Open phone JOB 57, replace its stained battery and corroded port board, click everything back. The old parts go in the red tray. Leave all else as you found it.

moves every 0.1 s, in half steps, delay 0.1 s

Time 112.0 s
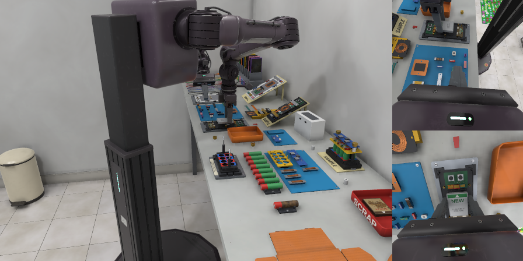C523 R533626581500600500511500401049e574528527 L510614626507573432401500490000e445513653

R500508497
R500510497
R500512497
R500512497
R500508497
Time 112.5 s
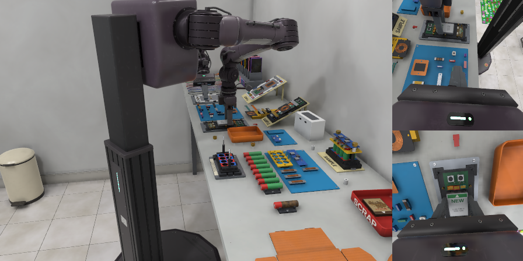C523 R533629581500600500511500401049e573530527 L510614626507573432401500490000e445513653

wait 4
R500500497500500500510
R500500497500500500509
hold
hold
hold
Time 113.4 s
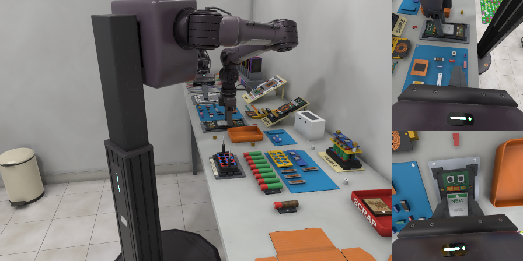C523 R533630581500600500511500401058e573530527 L510614626507573432401500490000e445513653

hold
R500498497
R500494497
R500490497
R500488497
R500486497
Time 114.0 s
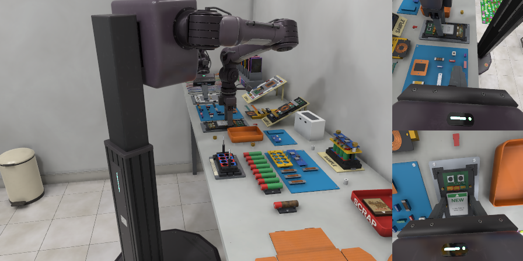C523 R533628581500600500511500401058e574529527 L510614626507573432401500490000e445513653

R500484497
R500488497
R500494497
R500496497
hold
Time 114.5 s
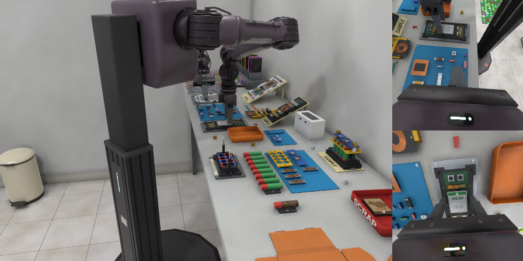C523 R533626581500600500511500401058e574528527 L510614626507573432401500490000e445513653

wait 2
R500498497500500500460
R500496497500500500460
R498494499500500500460
R498494499
R497492498
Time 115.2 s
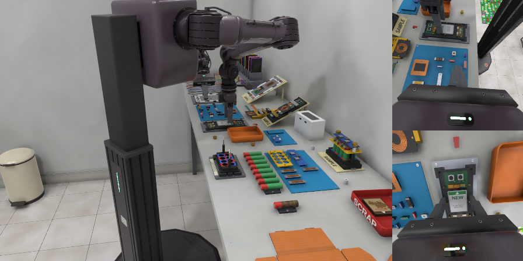C523 R533625581500600500511500401050e574528527 L510614626507573432401500490000e445513653

R491492495500500500467
R476496495
R460498492
R443498492
R432500490e479492537
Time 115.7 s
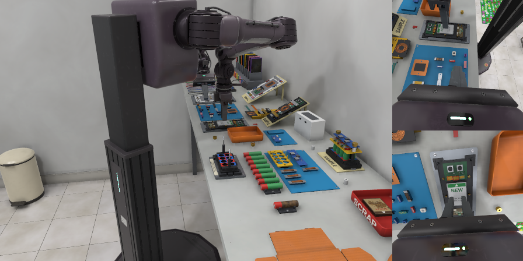C523 R525624581499600500511500401017e572529530 L510614626507573432401500490000e445513653

R436504488e476482542
R446510491e475496536
R465516493
R481518495
R492518497
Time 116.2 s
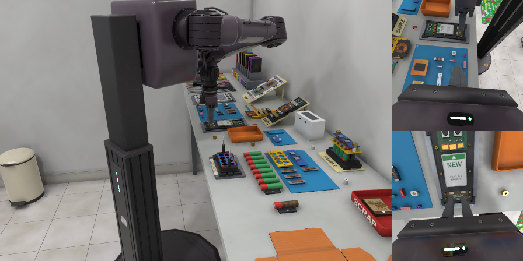C523 R513627579500600499511500401017e567528538 L510614626507573432401500490000e445513653

R498518496
R498512496501500498500
R500504497
hold
hold
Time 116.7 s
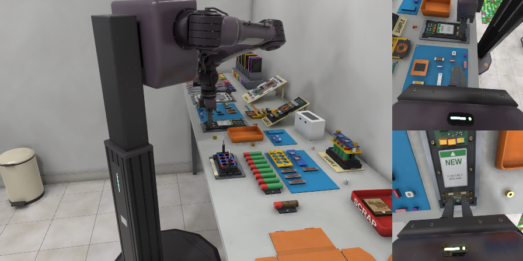C523 R512630579500600500511500401017e566530539 L510614626507573432401500490000e445513653

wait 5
R501500498500500500483
hold
hold
hold
hold
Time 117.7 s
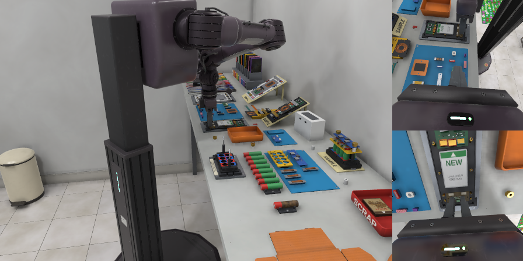C523 R513630579500600500511500401008e566530539 L510614626507573432401500490000e445513653

hold
R500496497
R500494497
R500486497
R501476496
R506470489500502500500
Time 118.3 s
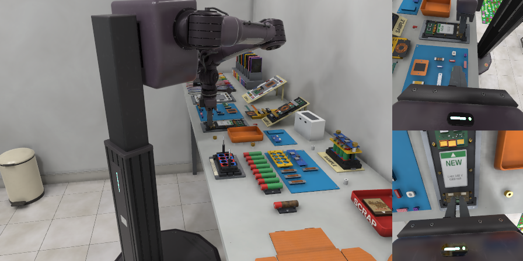C523 R513628579500600500511500401008e566529538 L510614626507573432401500490000e445513653

R514470478500506500500
R528472464500510500500
R543480447500516500500
R558488428500522500500
R573496412500526500500e552486393
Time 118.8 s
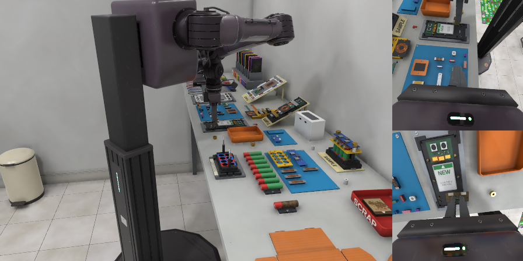C523 R520621570500600500501500400008e575525525 L510614626507573432401500490000e445513653

R578498401500530500500e546486374
R579500397499532502500e534488360
R580500395500532500500e521486347
R580498393500532500500e505484340
R578500391498532499500
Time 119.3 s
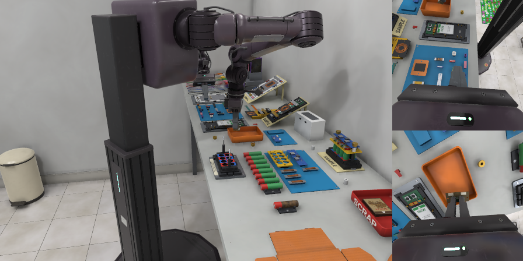C523 R542621543500600500472500404008e582521485 L510614626507573432401500490000e444513653

R576500392498532499500
R576498392500532500500
R574500390500532500500e424500356
R573500389498532499500
R573500389498532499500
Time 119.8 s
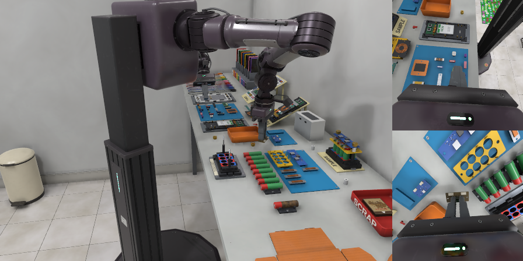C523 R563621513500600501445500417008e564521443 L510614626507573432401500490000e445513653

R571500388498532499500
R570500390498532499500
R567500387500532500500
R567498387500532500500
R565498386498532499500
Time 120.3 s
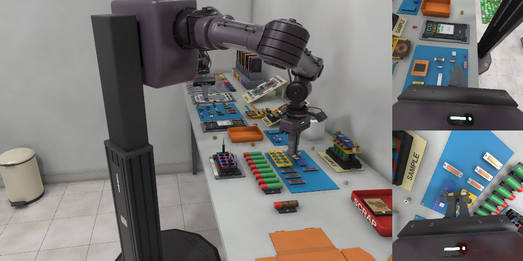C523 R583621482499600501422500437008e543523426 L510614626507573432401500490000e445513653

R563498385498530499500e473502486
R562498386498532499500e483504492
R561498385498532499500e494506498
R559498384498532499500e508502503
R557498383498532499500e514498508
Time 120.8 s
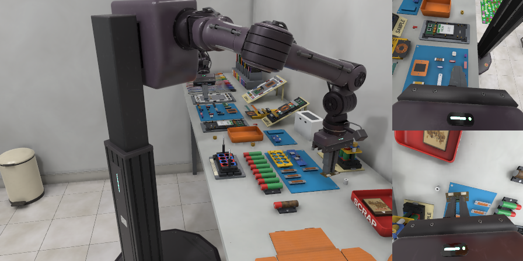C523 R600621450499600500407499463008e538524423 L510614626507573432401500490000e445513653

R555498386498530499500e527498514
R551498388498530499500
R545498399498528499500
R536498417498522499500
R526504440498516499500
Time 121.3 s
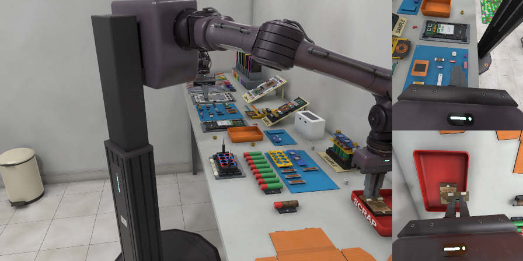C523 R614621421500600501400500490008e548523428 L510614626507573432401500490000e445513653

R516514459498510499500
R508520476498506499500
R500526490
R497530498
R497528500
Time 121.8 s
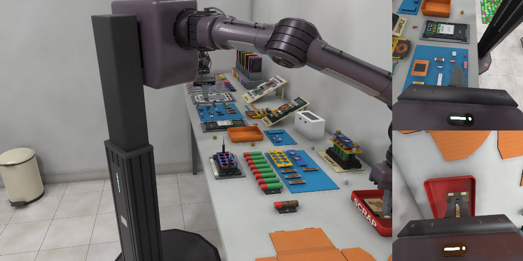C523 R618627413500600500400500497008e554523433 L510614626507573432401500490000e445513653

R497520500
R496510502
R497502500
hold
hold
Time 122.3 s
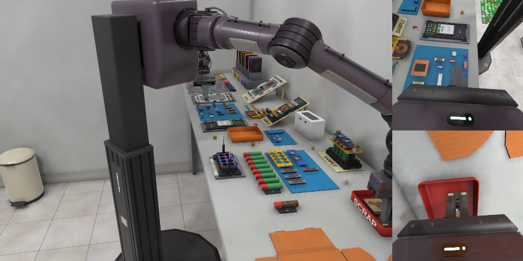C523 R618631413500600500400500497008e556523434 L510614626507573432401500490000e445513653

hold
hold
R496498502
R495498504
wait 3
R496498502500500500510
R496498502500500500509
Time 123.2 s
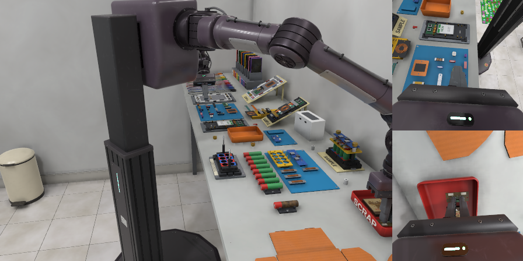C523 R618631413500600500400500497008e555523434 L510614626507573432401500490000e445513653

R497498500
hold
hold
hold
R497496500
R497492500
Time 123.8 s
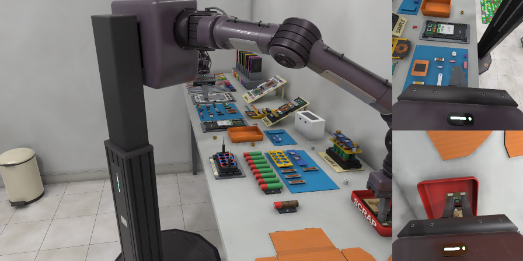C523 R618631413500600500400500497017e555523434 L510614626507573432401500490000e445513653

R497484500
R497474500
R494468501
R494466501
R493468510500496500500
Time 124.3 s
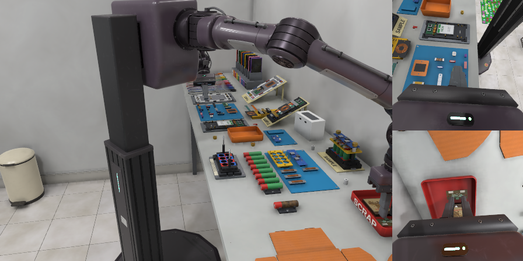C523 R617626413500600500400500497017e552523432 L510614626507573432401500490000e445513653

R490476523500492500500
R483486542500486500500
R476492565500476500500
R467496586500468500500
R461498604502460501500
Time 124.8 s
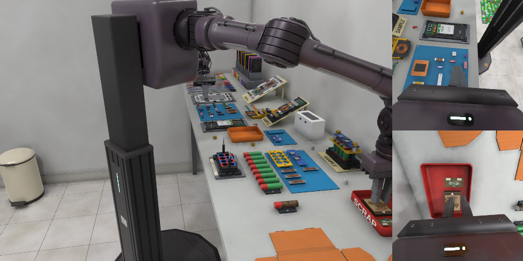C523 R614622424500600499402500483017e545522427 L510614626507573432401500490000e445513653

R457498618502456501500
R455498624500454500500
R455498624500452500500
R455498624502452501500
R454498626502452501500
